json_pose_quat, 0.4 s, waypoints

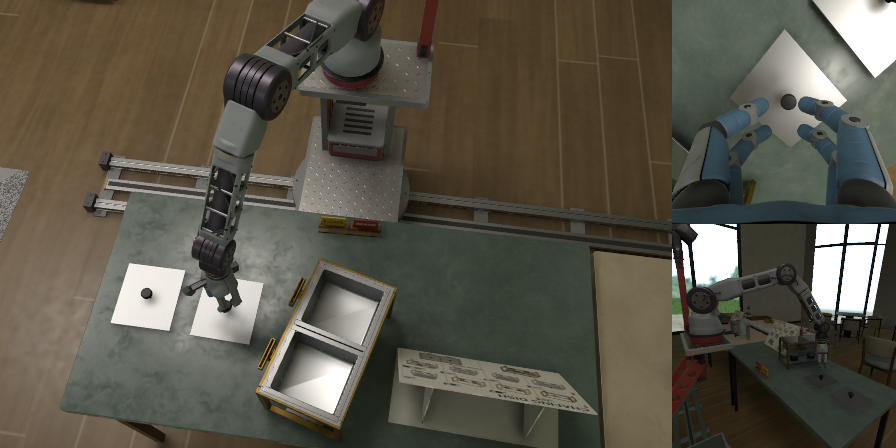R 757 -246 117, 9 -8 -99, -72 -69 -1, 32, tips 18 -24 146, 18 24 146, -18 24 147, -18 -24 146. Base. Camera 1266 128 1607, -45 -7 -89, -14 99 0
{"arm": {"position": [0.757, -0.246, 0.117], "rotation": [0.019, 0.918, -0.392, 0.056], "gripper": 0.032, "thumb": [0.018, -0.024, 0.146], "index": [0.018, 0.024, 0.146], "middle": [-0.018, 0.024, 0.147], "ring": [-0.018, -0.024, 0.146]}, "base": [0.000, 0.000, 0.000]}

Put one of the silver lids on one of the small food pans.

{"arm": {"position": [0.748, -0.246, 0.101], "middle": [-0.018, 0.024, 0.146]}}
